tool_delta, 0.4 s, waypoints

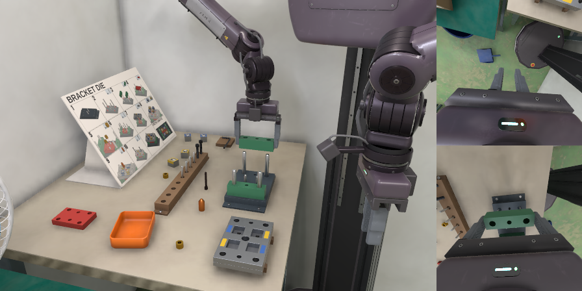R 107 408 976, 1 100 0, 96 -1 -29, 100. L 247 368 496, 0 100 0, 14 0 99, 24. Camera 531, 0 39 92, 100 1 0

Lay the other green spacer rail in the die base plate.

R488499501499501502490 L500500500500500500500
